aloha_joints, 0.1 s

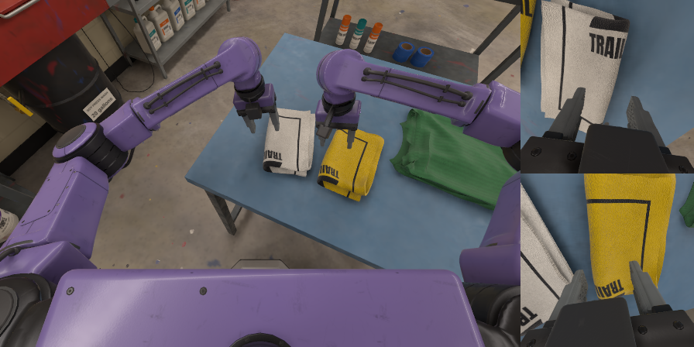R joints 94 44 81 104 -49 -122 119, 471 -205 923, -10 -24 -97, -29 -92 26, 59. L joints 71 19 110 84 -66 -109 -89, 522 -12 922, -4 -26 -97, 8 96 -26, 58. Torso joints 736. Base. Head 0 63. Camera 113 0 1431, 45 0 -89, 0 -100 0
[1.238, 0.328, 1.925, 1.468, -1.148, -1.896, -1.552, 0.62, 1.638, 0.772, 1.420, 1.821, -0.855, -2.128, 2.081, 0.63, 0.736, 0.000, 0.000, 0.000, 0.001, 1.100]

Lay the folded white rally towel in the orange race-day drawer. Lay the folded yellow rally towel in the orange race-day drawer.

[1.219, 0.263, 1.955, 1.366, -1.178, -1.870, -1.677, 0.62, 1.653, 0.737, 1.380, 1.764, -0.836, -2.132, 2.193, 0.63, 0.735, 0.000, 0.000, 0.000, 0.000, 1.099]
